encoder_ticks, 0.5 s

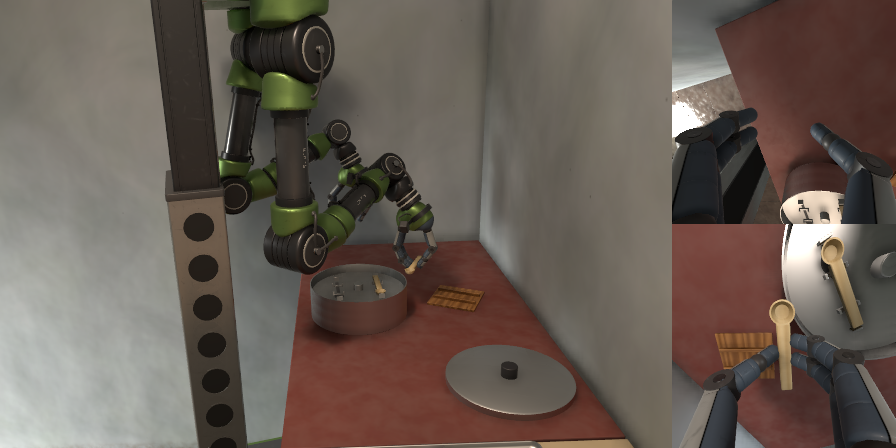R joints -37 -9 120 -39 -96 -115, 389 -74 920, 1 0 -100, -80 60 -1, 10, tips 0 -13 145, 12 14 146, -12 13 146. L joints 12 -23 140 21 -95 139, 313 249 964, -14 11 -98, 81 -56 -18, 58, tips 0 38 145, 12 -37 147, -12 -37 147. Torso joints 691. Base. Camera -135 -1310 1448, 24 92 -30, 96 -26 -3
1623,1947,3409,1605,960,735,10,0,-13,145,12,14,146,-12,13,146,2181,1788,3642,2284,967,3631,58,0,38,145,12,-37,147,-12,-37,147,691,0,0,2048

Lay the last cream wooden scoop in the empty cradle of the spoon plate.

1331,1756,3552,1590,924,848,0,0,-5,142,12,9,145,-12,7,144,2181,1788,3642,2284,967,3631,59,0,39,145,12,-37,147,-12,-37,147,691,0,0,2048
